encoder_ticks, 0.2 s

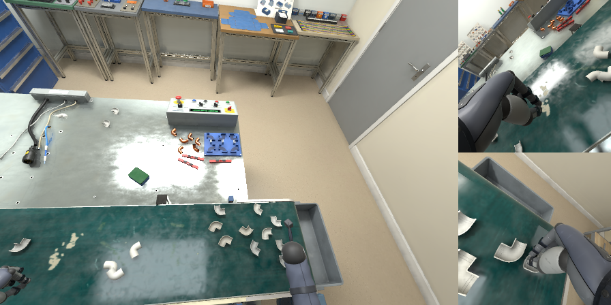R joints 54 56 -53 65 46 -91 97, 553 -554 152, 0 22 -98, -7 -97 -22, 0, tips 15 41 125, 16 55 126, 7 44 68, -10 41 61, -21 40 55. L joints 40 67 -35 123 56 -72 38, 507 288 291, 6 -2 -100, -99 16 -6, 0, tips 14 -39 124, 19 -50 125, 6 -44 68, -10 -41 61, -22 -40 55. Torso joints 760. Base. Camera 492 -205 1011, 55 -13 -83, -4 -99 13
2660,2689,1445,2788,2575,1014,3151,0,15,41,125,16,55,126,7,44,68,-10,41,61,-21,40,55,2508,2815,1647,3453,2681,1228,2476,0,14,-39,124,19,-50,125,6,-44,68,-10,-41,61,-22,-40,55,760,0,0,2048

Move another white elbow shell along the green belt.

2659,2688,1445,2788,2575,1015,3151,0,15,39,125,16,57,126,7,44,69,-10,40,61,-21,40,55,2508,2815,1647,3453,2681,1228,2476,0,14,-42,122,19,-52,125,6,-44,68,-10,-42,61,-21,-40,55,760,0,0,2048
